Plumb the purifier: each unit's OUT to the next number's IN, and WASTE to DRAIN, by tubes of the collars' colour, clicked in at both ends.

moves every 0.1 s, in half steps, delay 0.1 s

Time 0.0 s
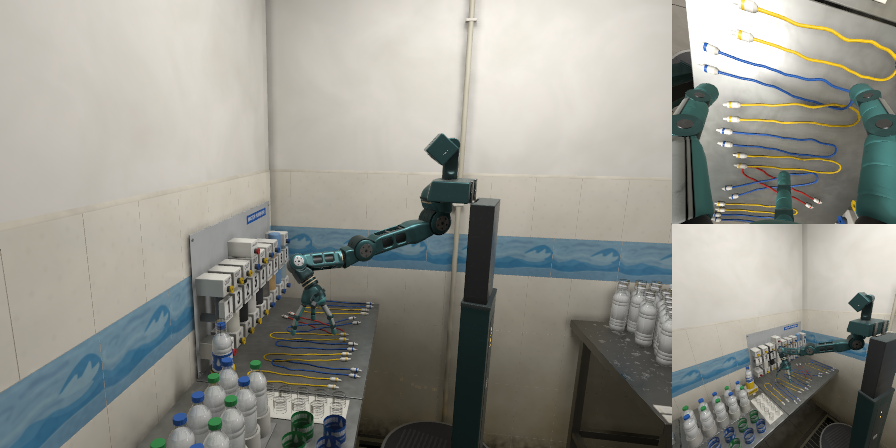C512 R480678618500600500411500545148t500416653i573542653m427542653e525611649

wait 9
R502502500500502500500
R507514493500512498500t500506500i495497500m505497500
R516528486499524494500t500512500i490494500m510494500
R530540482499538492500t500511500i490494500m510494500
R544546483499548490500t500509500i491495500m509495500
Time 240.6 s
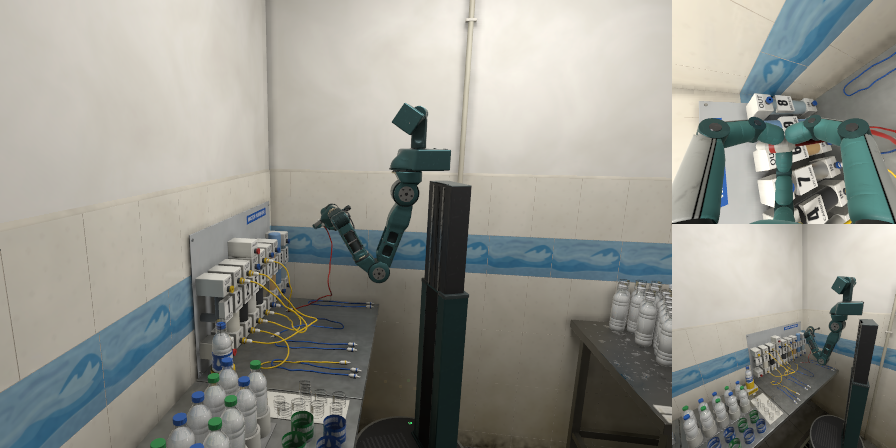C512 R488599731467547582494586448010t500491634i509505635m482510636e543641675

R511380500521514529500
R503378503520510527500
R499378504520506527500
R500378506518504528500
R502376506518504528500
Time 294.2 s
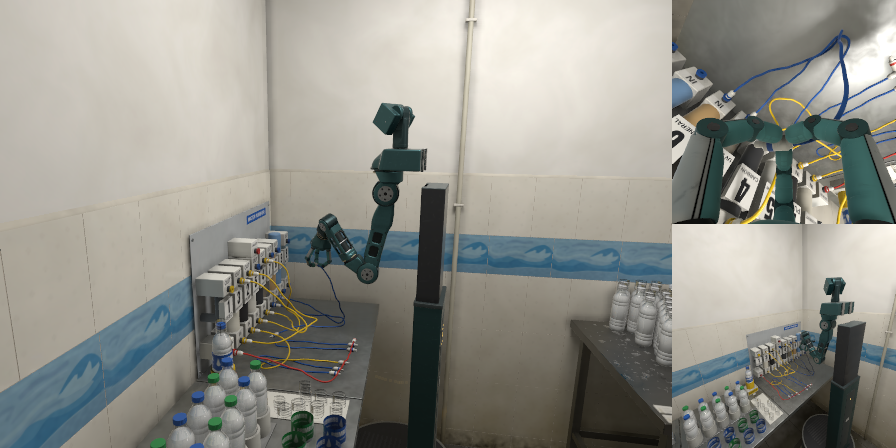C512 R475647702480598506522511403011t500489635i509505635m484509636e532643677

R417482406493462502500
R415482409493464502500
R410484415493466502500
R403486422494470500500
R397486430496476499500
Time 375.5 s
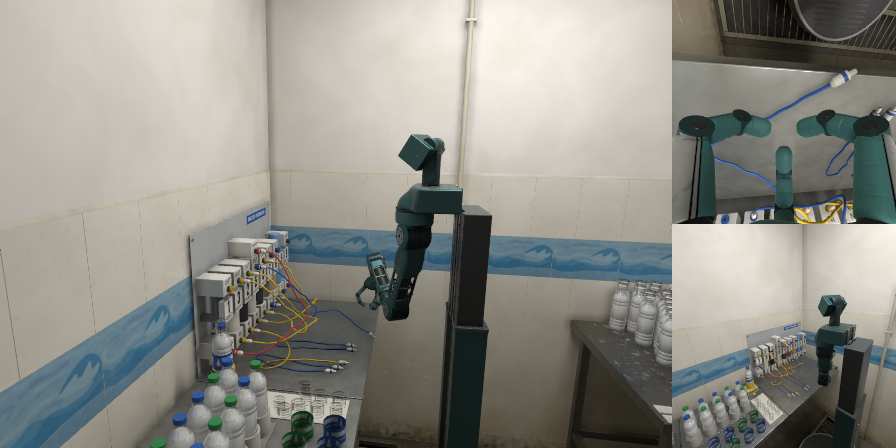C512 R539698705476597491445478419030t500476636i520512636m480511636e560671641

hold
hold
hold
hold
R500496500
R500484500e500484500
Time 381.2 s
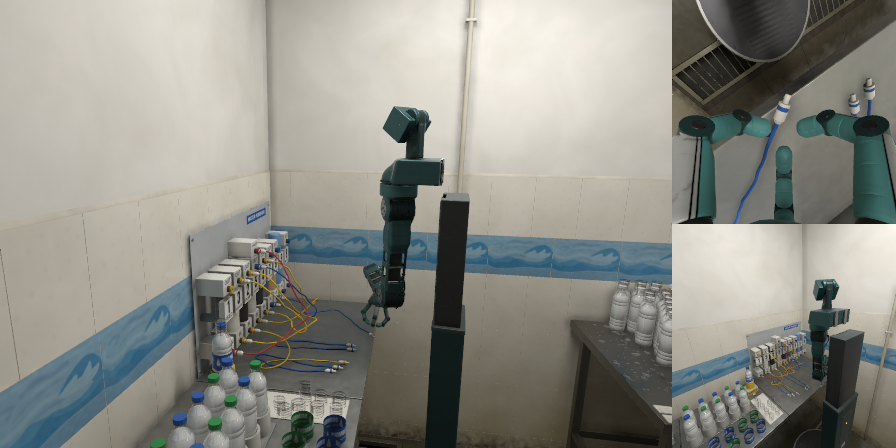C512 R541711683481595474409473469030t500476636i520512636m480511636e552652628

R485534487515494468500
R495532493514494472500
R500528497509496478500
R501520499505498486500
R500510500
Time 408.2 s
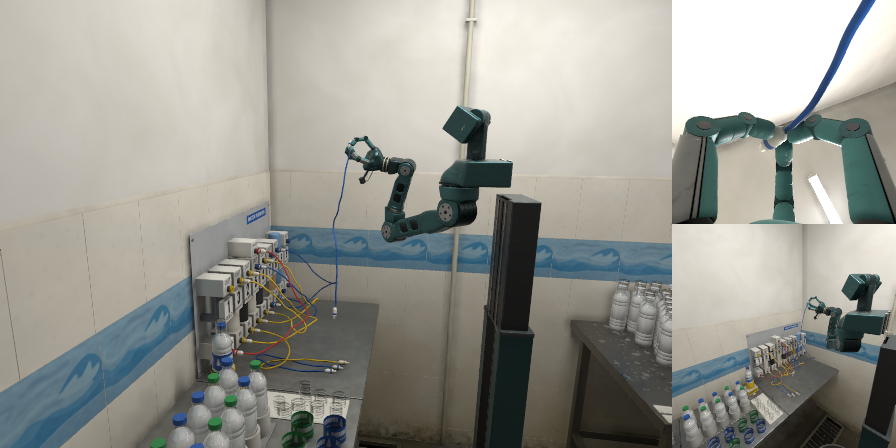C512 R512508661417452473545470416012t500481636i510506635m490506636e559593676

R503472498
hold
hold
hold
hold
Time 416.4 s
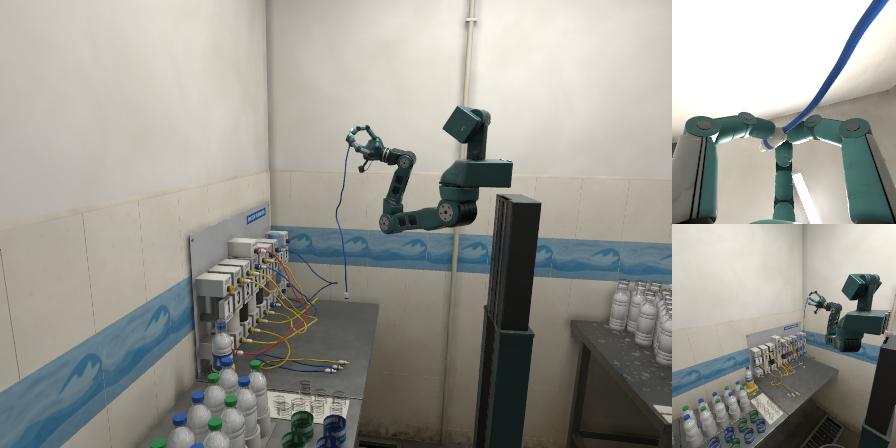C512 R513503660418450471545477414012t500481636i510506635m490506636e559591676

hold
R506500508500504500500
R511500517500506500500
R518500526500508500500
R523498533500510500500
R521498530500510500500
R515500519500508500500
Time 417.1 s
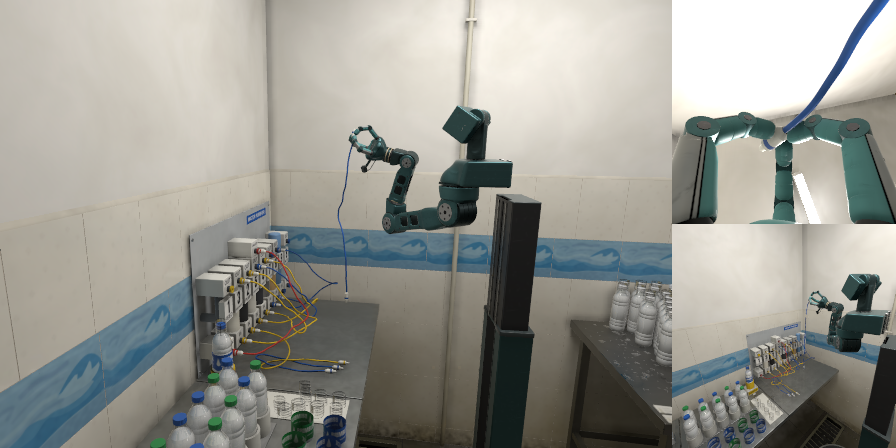C512 R516503666416451476539477411012t500481636i510506635m490506636e564591679

R506500508
R501500502
hold
hold
hold
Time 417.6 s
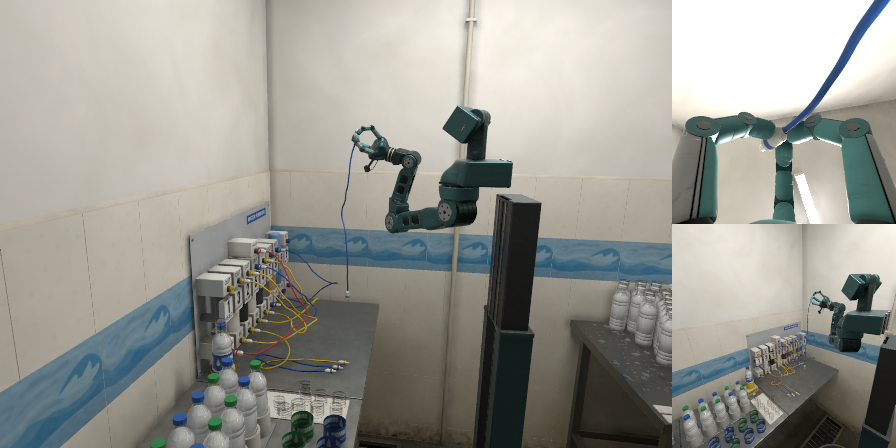C512 R518503667416451478537477410012t500481636i510506634m490506636e565591680

hold
R500500500
B501500499
B506500492
B516500479
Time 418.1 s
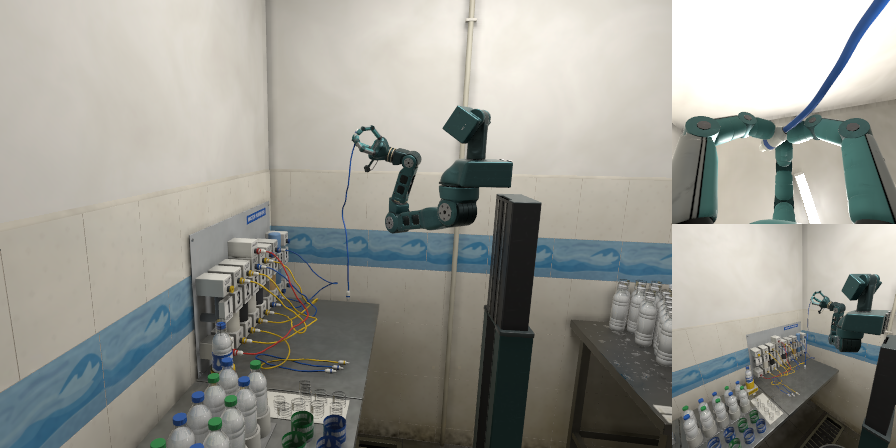C512 R518503668416451478537477410012t500481636i510506634m490506636e564591680

B528499463
R491502505 B539498449
B548497438
B554497430
R489506506500500500500 B558496425
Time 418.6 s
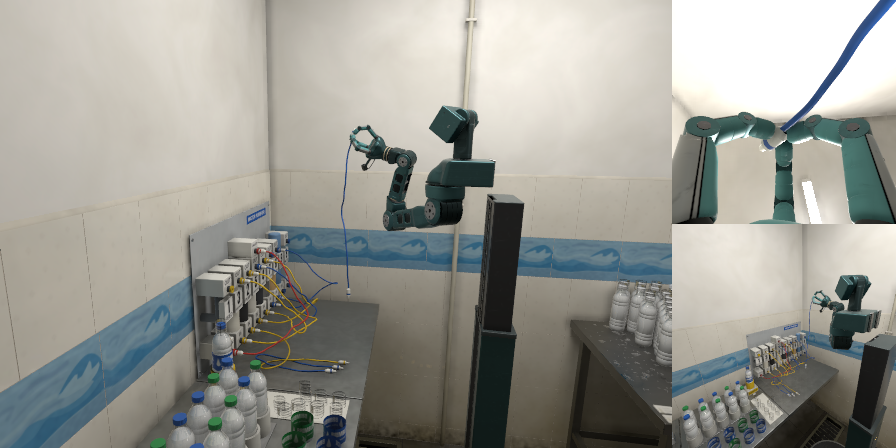C512 R514502687414450492522477405012t500481636i510506634m490506636e560591694

R489504506 B559496424
B557496426
B553497433
B546497439
B537498452
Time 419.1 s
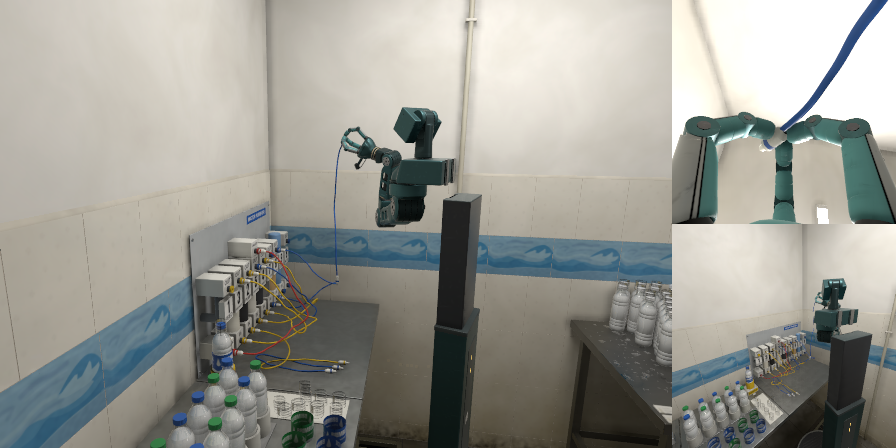C512 R508503721414451515496477403012t500481636i510506634m490506636e557591714

R505498494 B526499466
Rt500519488i483490485m517490483 B515499483
R501498492t500516491i487492489m513492487
hold
R506496492
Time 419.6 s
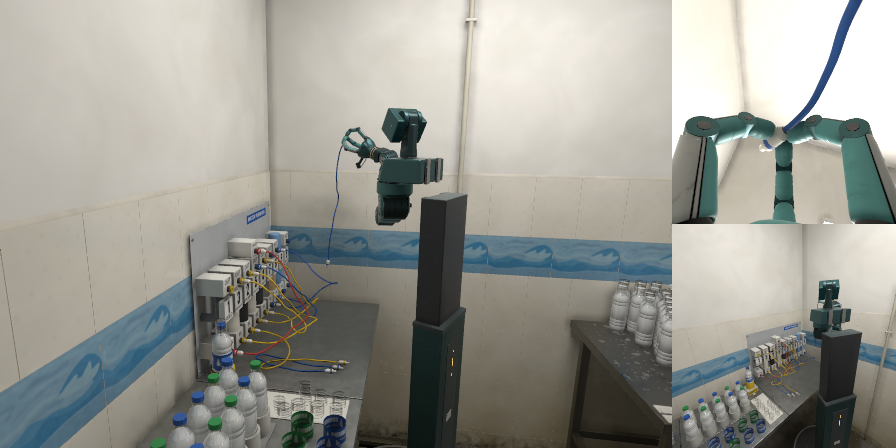C512 R509503732416451522488477403012t500481637i510506635m490506636e557591719

hold
hold
hold
R497502503
hold
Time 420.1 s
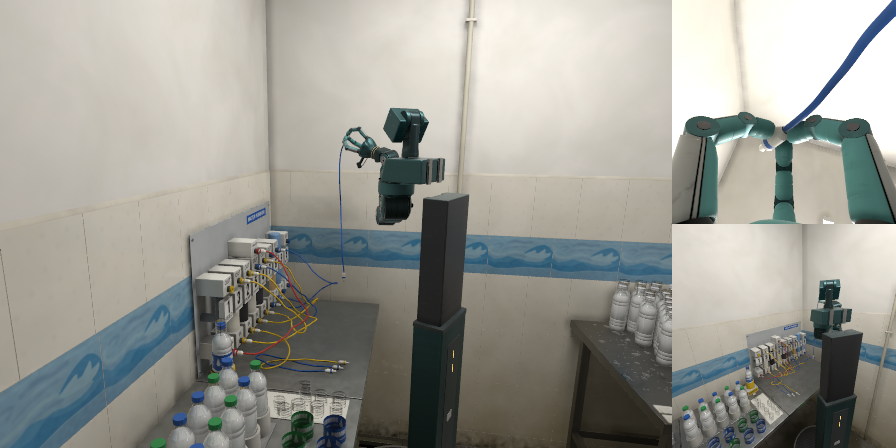C512 R510503732416450522488477403012t500481637i510506635m490506636e557591719

hold
hold
hold
hold
hold
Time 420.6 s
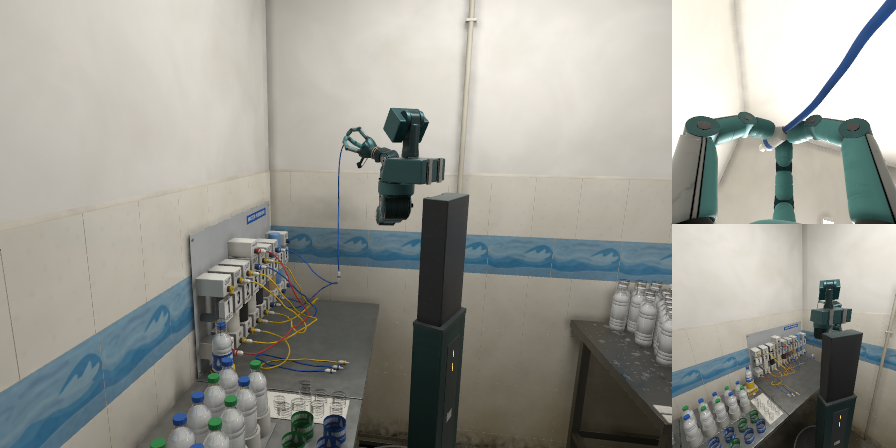C512 R510503731416450522488477403012t500481637i510506635m490506636e557591719

hold
R501502498
R501510498e500510500
R500524500e500524500
R500540500e500540500
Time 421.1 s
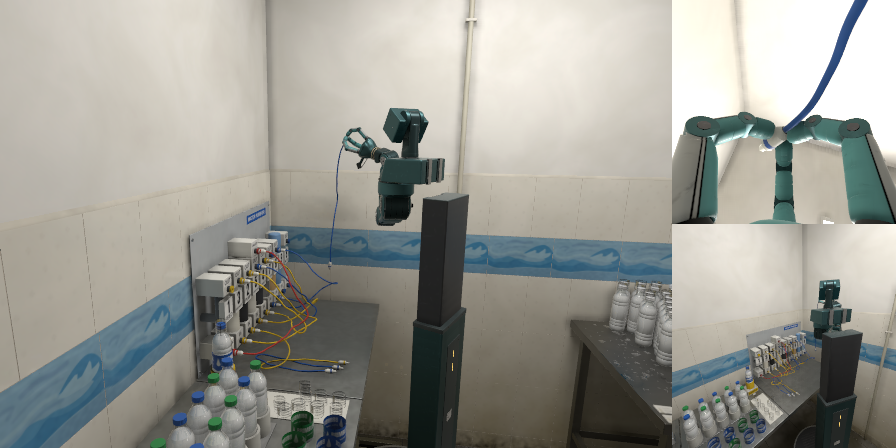C512 R510504731416450522488477403012t500481637i510506635m490506636e557593719

R499552502e499552497
R500554500e499556497
R500548500e498548499
R499546497e500546500
R498546499e500546500
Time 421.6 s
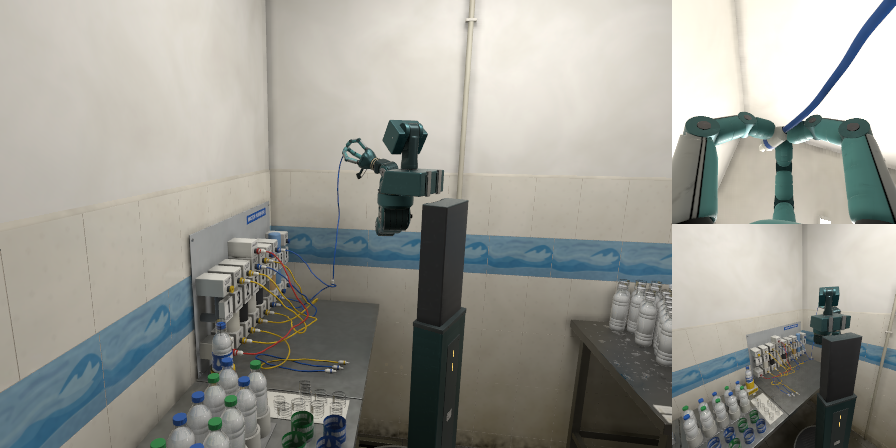C512 R510517731416450522488477403012t500481637i510506635m490506636e557607718

R500546500e500546500
R500544500e502544501
R500544500e500544500
R500542500e500542500
R500536500e499536502
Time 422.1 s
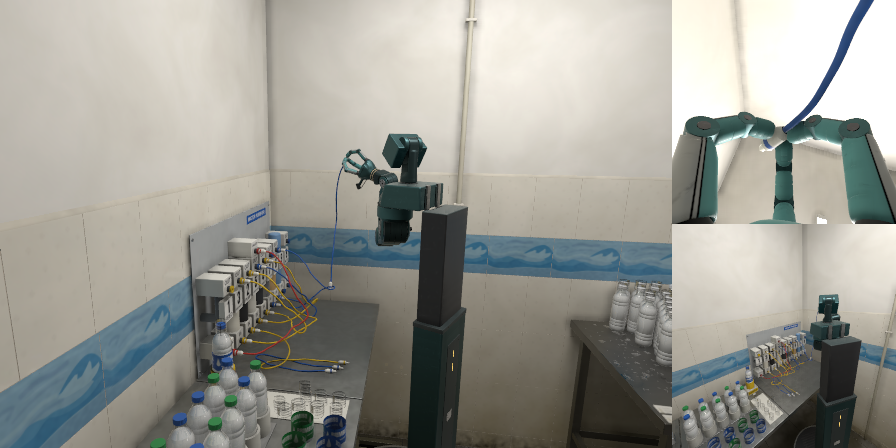C512 R510529731416450522488477403012t500481637i510506635m490506636e557618718

R500524500e500522504
hold
hold
hold
hold
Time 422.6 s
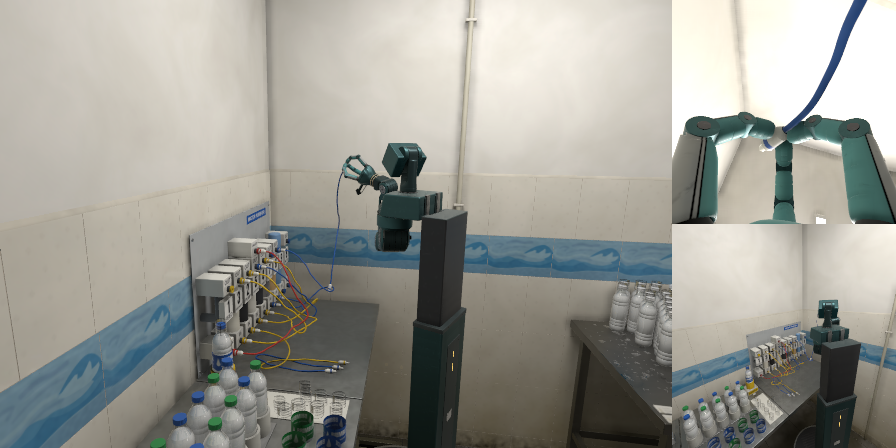C512 R510533732416450522488477403012t500481637i510506635m490506636e557621719

hold
hold
hold
hold
hold
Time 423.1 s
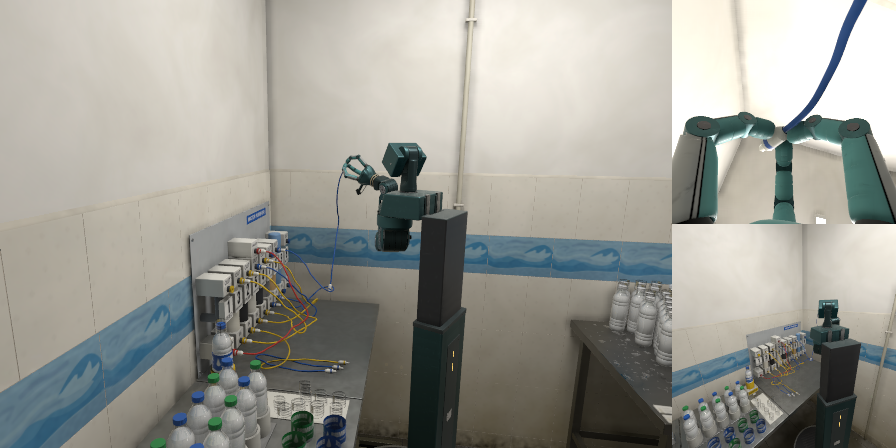C512 R510533732416450522488477403012t500481637i510506635m490506636e557621719

hold
R490500483506494496500
R481500464514486493500
R472502443523478492500
R469504429528472490500
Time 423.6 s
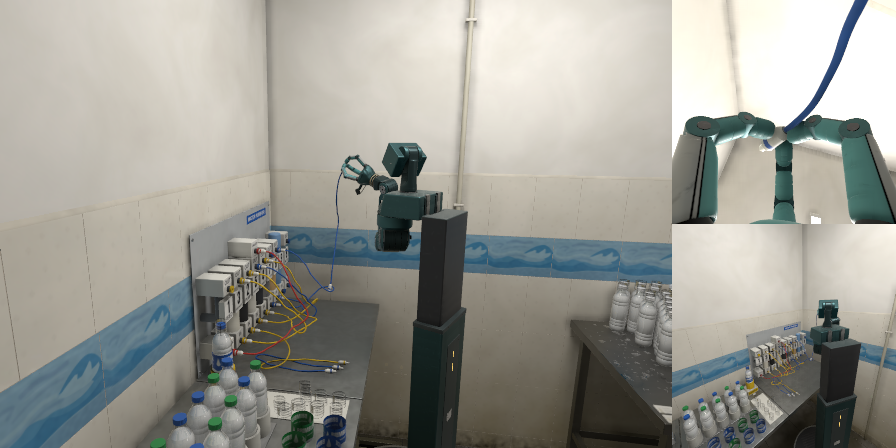C512 R507533727413452514493483402012t500481637i510506635m490506636e557622719

R471506419530468491500
R475506416532468492500t500517490i486492488m514492486
R482508414531468493500t500519488i484491486m516491484
R489510413532466496500t500518489m516491485
R495510413531466498500t500516490i487492489m513492487
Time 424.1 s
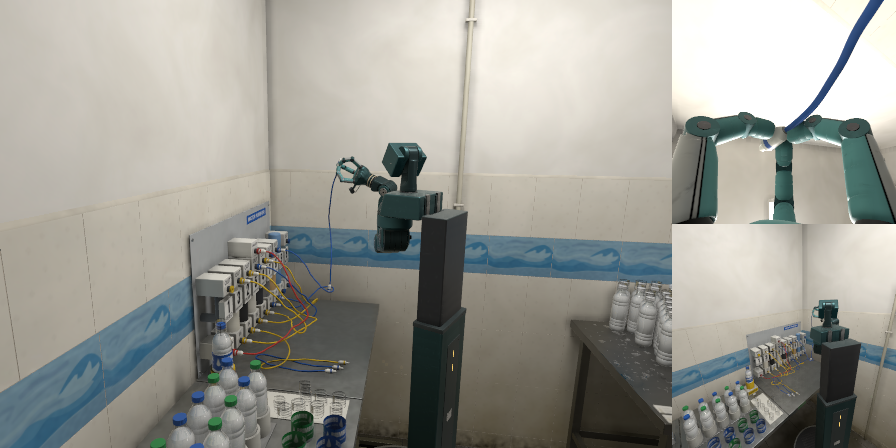C512 R501535705411460478520510403012t500481637i510506635m490506636e556623718

R501510414530466500500t500517490i486492488m514492486
R508512414529466503500i486492489m514492487
R515514417528466505500i486492488m514492486
R521520429526470505500
R523526445523474503500t500519489i484491486m516491484
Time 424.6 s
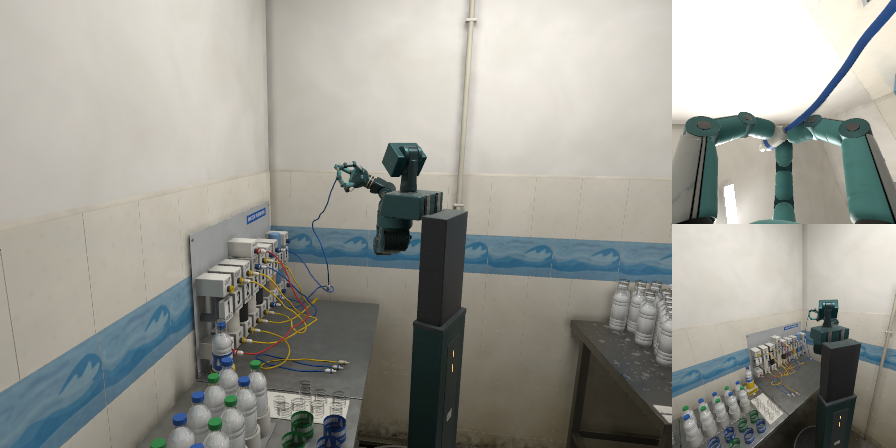C512 R502538682424469443547534418012t500481637i510506635m490506636e555626717

R524538473516482498500t500518489m516491485
R522552500512492492500t500516490i487492489m513492487
R518570529507502483500
R518584551503508477500
R518598566500514474500t500518489i485491487m515491485
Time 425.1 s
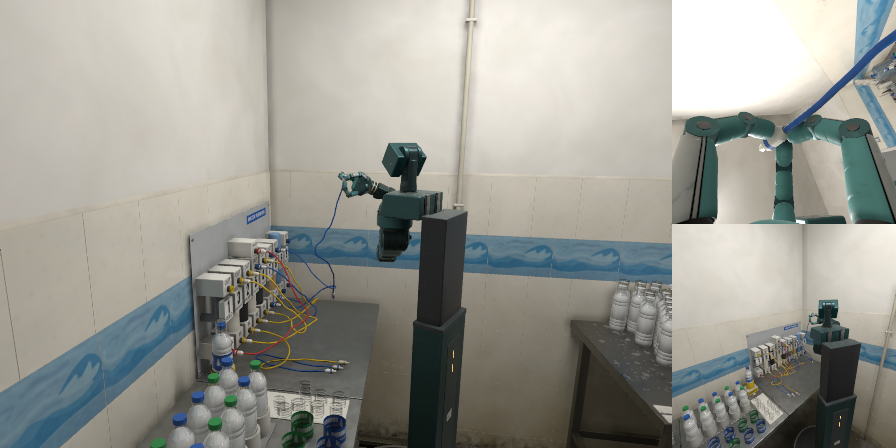C512 R508552680427481434556539427012t500481637i510506635m490506636e562637712

R518608577500520470500t500520488i483490485m517490483
R520612582501522468500t500521486i481489482m519489480
R522614583499520467500
R524614582498520469500
R522614581499520467500
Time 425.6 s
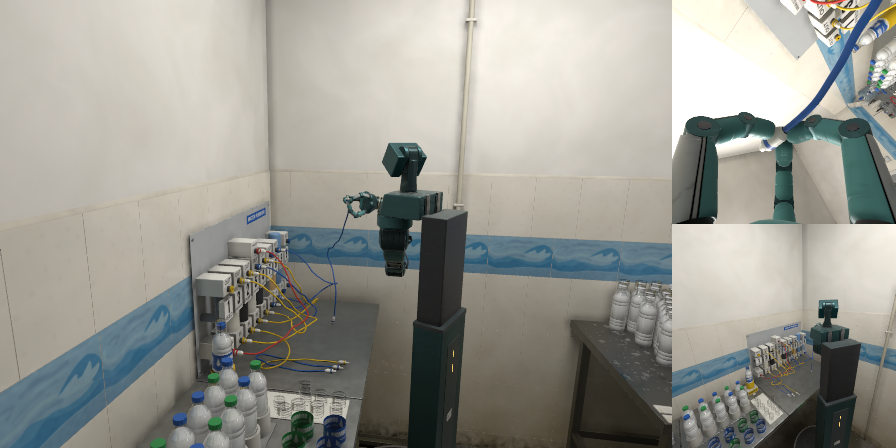C512 R513581700415501447551523417012t500481637i510506635m490506636e569650702

R521614580499520467500
R516616580499520467500
R507616581499520467500
R500614582498520464500
R492614581498518464500
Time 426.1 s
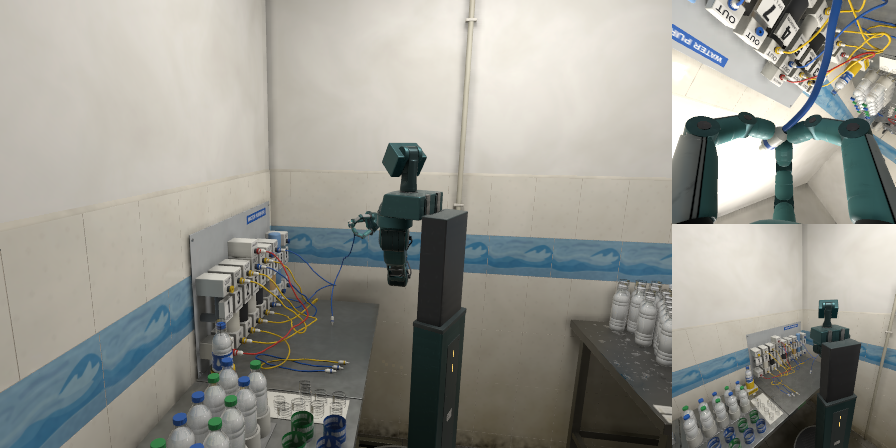C512 R517611722411525462541508409012t500481637i510506635m490506636e568657696

R488614582498518462500
R481616581498518462500
R477614581501518461500
R469616580502518460500
R459612576501518457500
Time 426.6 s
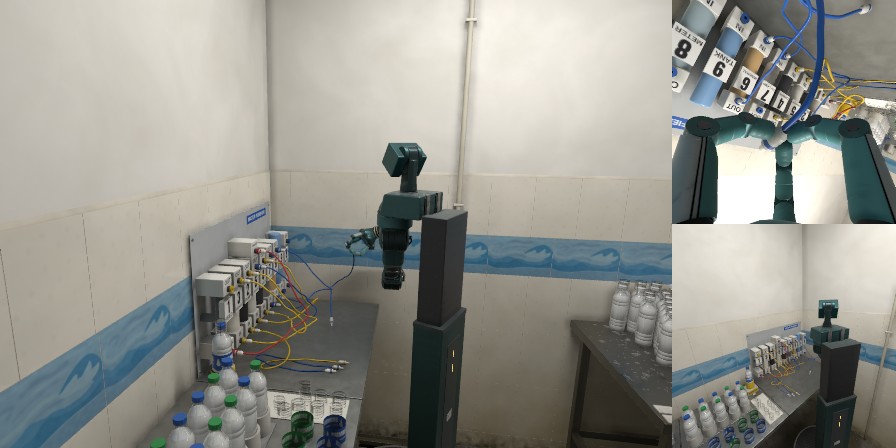C512 R514642743419552474527494404012t500481637i510506635m490506636e560659696

R444610572500518454500
R427602565500520452500
R404592553503518451500
R386582539507514451500
R372572520511508453500
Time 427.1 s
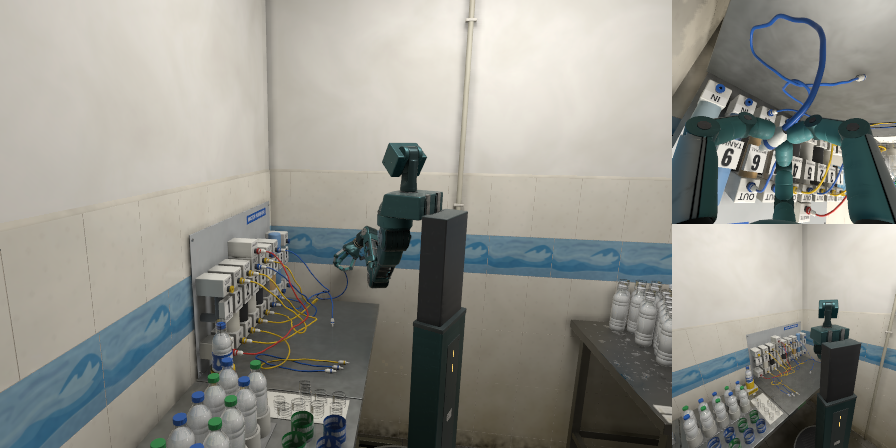C512 R498670759443580482509485402012t500481637i510506635m490506636e540656697

R365566506515504454500
R365568496520506463500
R368572490526508470500
R370574485531508478500
R374570480535506484500
